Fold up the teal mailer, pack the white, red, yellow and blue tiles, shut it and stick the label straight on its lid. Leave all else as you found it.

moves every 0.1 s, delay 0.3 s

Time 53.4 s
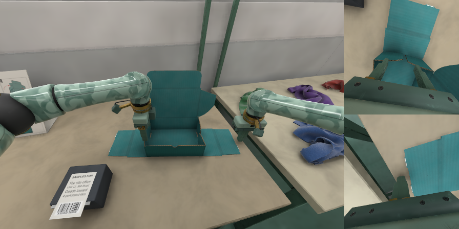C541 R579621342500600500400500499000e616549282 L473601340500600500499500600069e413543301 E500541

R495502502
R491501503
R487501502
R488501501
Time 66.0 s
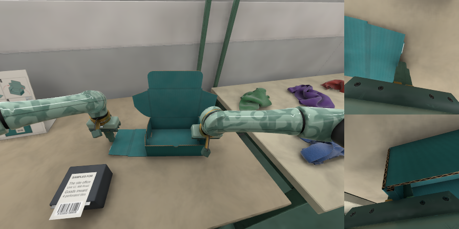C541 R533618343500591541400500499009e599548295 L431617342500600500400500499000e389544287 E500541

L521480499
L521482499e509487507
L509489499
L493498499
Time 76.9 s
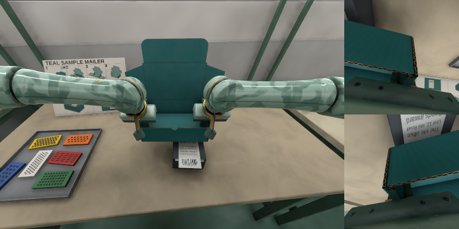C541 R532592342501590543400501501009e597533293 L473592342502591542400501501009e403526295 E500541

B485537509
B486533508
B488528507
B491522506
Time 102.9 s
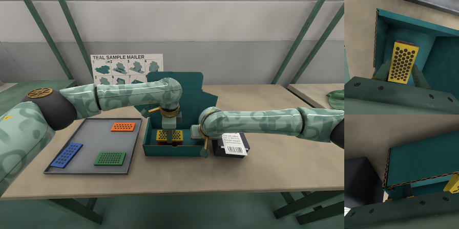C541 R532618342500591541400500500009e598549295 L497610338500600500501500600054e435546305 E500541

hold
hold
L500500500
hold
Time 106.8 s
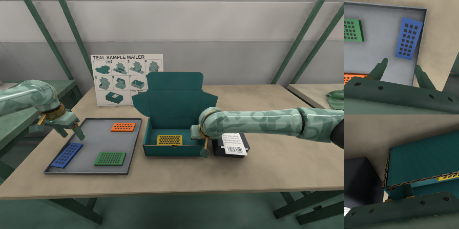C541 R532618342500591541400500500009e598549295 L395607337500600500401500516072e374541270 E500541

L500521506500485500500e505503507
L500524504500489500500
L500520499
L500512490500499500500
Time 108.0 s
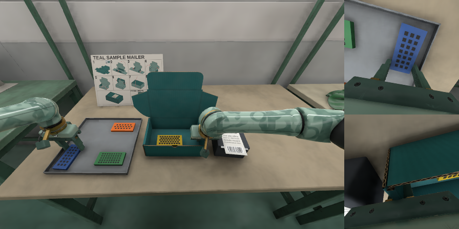C541 R532618342500591540400500500009e598549295 L394618330500600500400500500055e372544265 E500541

hold
R500499500500500501500
hold
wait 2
R500499499500500501517 L501485500
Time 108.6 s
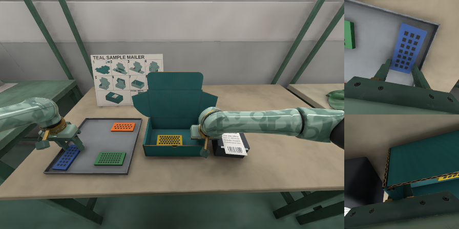C541 R532618342500592540400500500009e598549295 L394618330500600500400500501055e372543265 E500541

R500500500500500500500 L505470500500502500500
L522467501500512500500
R500498499501500500508 L540473503500523500500
R500485497503500499500 L552477505500529500500
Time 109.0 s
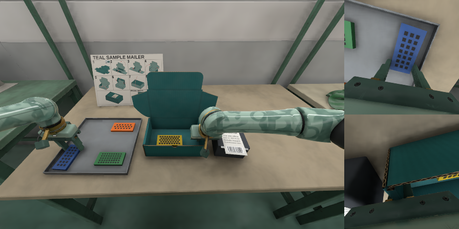C541 R532618342500592540400499500026e599549295 L394614330500600500400500501055e371542264 E500541

R501469494501501499504 L556478505500531500500
R501457490489501500500 L557479504500532500500
R500452488478499500500 L558480504499532500500
R502454490479491500500 L558481505499531500500e528489531
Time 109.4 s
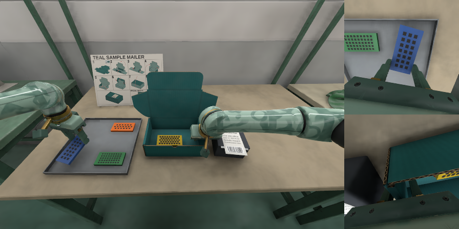C541 R532614341501591542400501500038e599545294 L411603332500600501406500534055e376538272 E500541

R505460492485482501503 L557483505500531500500e530490530
R510469494492475501500 L555486505500531500500e532494528
R512474496497470502500 L553490505500532500500e533498526
R512476497499468502500 L550495506500532500500
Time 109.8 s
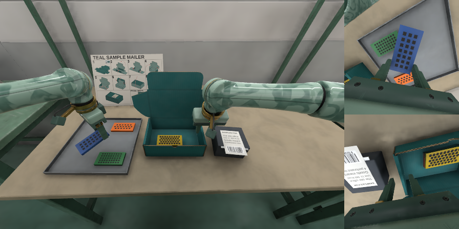C541 R533595337499598519400500493041e600534294 L436595334500600500431500573055e388535284 E500541

R513477497500467502500 L549498506500531500500
R512476498500467502500 L551498505500527499500
R512477498500468502503 L553498503501521499500
R511478499500468502500 L556499502501512500500
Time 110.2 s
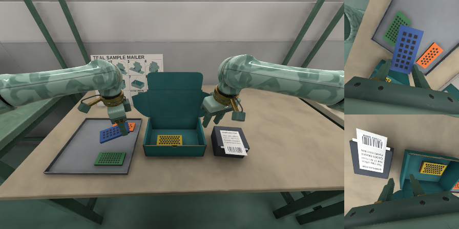C541 R538584336489599512413496451041e606533290 L458592337500600500472500596055e402535296 E500541

R510480502500468502500 L559500500
R509479510501469501497 L561500499
R508478518503470500493 L559501499
R505478531505471498500 L548510499
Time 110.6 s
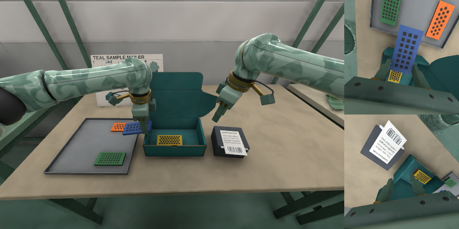C541 R543575335482598505445494417044e609533288 L481592338500600499498501600055e422535303 E500541

R501481543506473497500 L534522500501500499500
R499490547505482498500 L517536501
R498498543503491498500 L505543501
R500501526502497499500 L500534500
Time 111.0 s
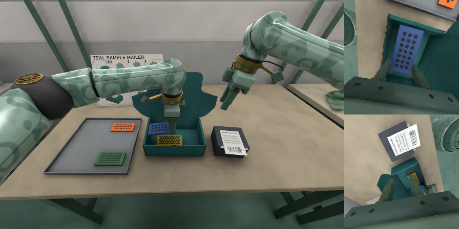C541 R546566346481598501486498401037e600531294 L503595338499600499498501600055e441538305 E500541

L499519499
L499509499
L499505499500499499511
hold
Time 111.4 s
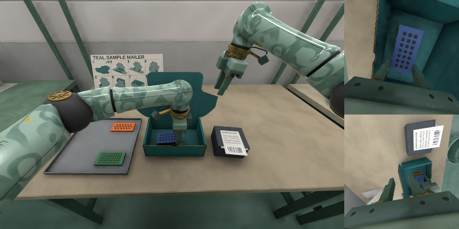C541 R546564360482598501500501400037e590531298 L506609338500600499498501600055e443547305 E500541

hold
hold
L500496500
L500477500
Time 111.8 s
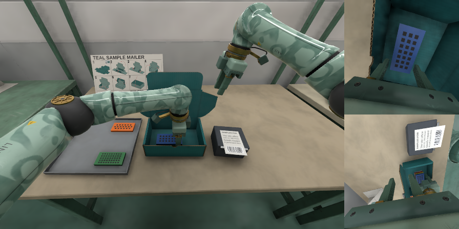C541 R546565360482598502499502400037e590531298 L506611338500600499497501600066e443548305 E500541

L498457500500500500497
L489451498500498499500
L478458497500496498496
L465466497499493496500
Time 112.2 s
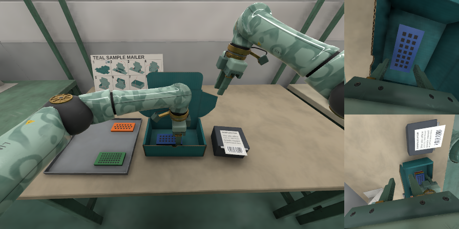C541 R546565360482598502499502400037e590531298 L506605338501600500497500600066e442542305 E500541

L456471496498491495495
L452474495498491494500
L452474495498491494495
L452474495498490494500
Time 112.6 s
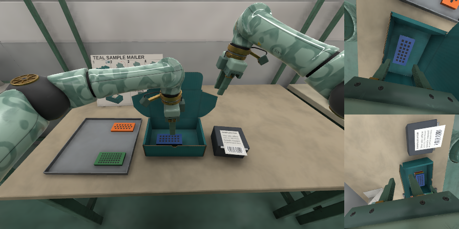C541 R546565360482598502499502400037e590531298 L495588337505600500490500600054e426534304 E500541

L452474496498490494496
L455475500498491494500
L459477506499493493496
L469481516502502488500
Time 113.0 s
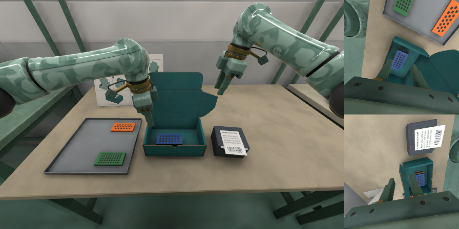C541 R546565360482598502499502400037e590531298 L476577335515599500477504597045e405529296 E500541

L479484525505513482496
L487488534508519479500
L491490539509519479500
L495495541507514484500
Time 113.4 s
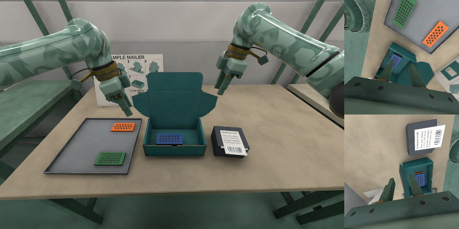C541 R546565360482598502499502400037e590531299 L460568340529596502476506597037e394532290 E500541

L498500538504508491500
L501501524
hold
L500499500
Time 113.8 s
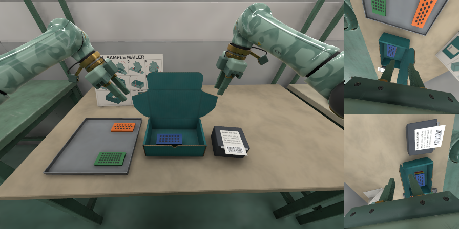C541 R546565360482598502499502400037e590531298 L457565356554584501500499600037e400539294 E500541

hold
hold
hold
hold
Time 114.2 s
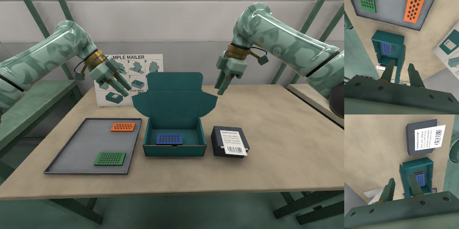C541 R546564360482598502499502400037e590531299 L457565360555584501501498600037e402539295 E500541

hold
hold
R498511499 L506509499
R496521499 L511518499
R495527500 L515523499
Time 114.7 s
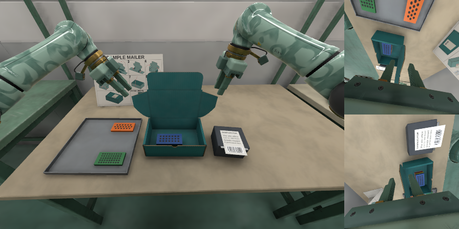C541 R546565360482598502499502400037e590531298 L457565360555584501501498600037e402539295 E500541

R495524500500500500463 L514521499500500500463
R497515499 L509513499
hold
hold
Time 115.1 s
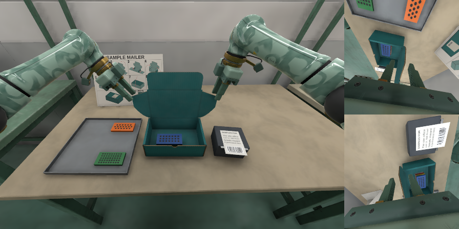C541 R544573360482598502499502400037e591537299 L461573360555584501501498600034e403543296 E500541

hold
hold
R500500499500501500500 L501500498500499500500
R500500496500509500500 L501500494500492499500e487499493
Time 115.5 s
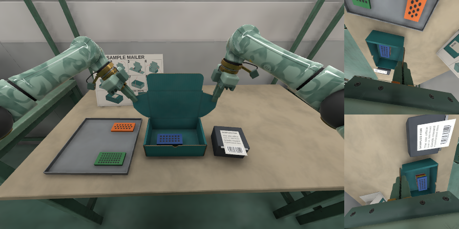C541 R544576360482598502499502400002e591538299 L463575360554584502500498600002e403544296 E500541

R499500491500518500500 L501500490500483499500e478498488
R498500487500529500500 L503501486500473499500
R495500483500537501500 L505501483499464499500
R492500481501542501500 L508502479501459498500
R490501480502544502500 L510502478503457498500
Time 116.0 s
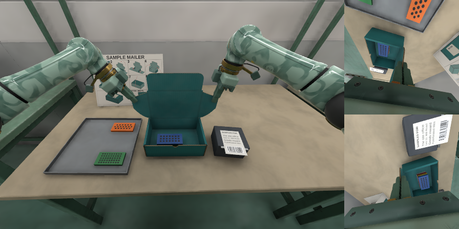C541 R543576358483598506481502402002e596537297 L463575358553584512482497598002e395543291 E500541

R487502480504544502500 L513503479504458497500
R486502482504542503500 L515504481504460496500
R485503484506541504500 L516506483506460496500
R484505485508541506500 L517507484507460495500
